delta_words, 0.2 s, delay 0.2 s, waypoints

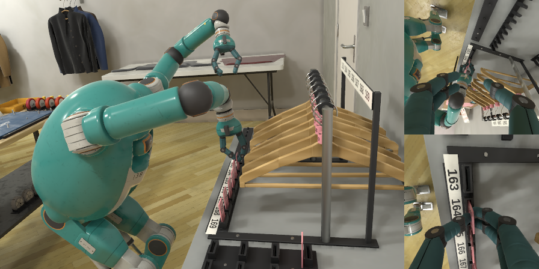R 73 510 1174, 18 98 -3, 96 -18 -21, 0, tips 0 -8 145, 12 7 146, -12 8 146. L 77 242 1423, 2 84 -54, 100 1 6, 42, tips 0 30 145, 12 -29 147, -12 -29 146. Base. Camera 547, -3 33 94, 99 10 0

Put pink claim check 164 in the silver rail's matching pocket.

R right 0 tipaway 0 open 2t500497500i500502500m500503500 L right 0 tipaway 0 close 1t500500500i500501500m500500500 B500500500
